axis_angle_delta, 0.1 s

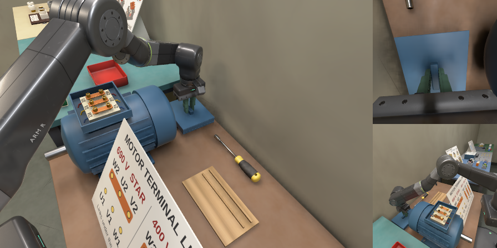R 763 175 60, 0 0 -100, -96 29 0, 16. Base. Camera 270 -278 629, 52 49 -70, 69 -72 1

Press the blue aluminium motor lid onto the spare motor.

position: 0.0 0.0 0.8; rotation: 0.61 -0.79 0.00 0.1; gripper: 0.0
base: 0.0 0.0 0.0
